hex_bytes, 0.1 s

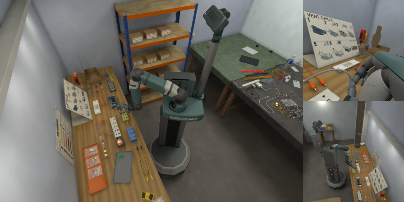R -318 1194 922, -58 79 -21, -63 -27 73, 2, tips 18 34 106, 18 57 108, 7 45 63. Base. Camera 1311, 0 75 67, 100 0 0

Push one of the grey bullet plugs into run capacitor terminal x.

7B07BE7867E38878BCFF98038247EF8067ED7F3800800800800800800
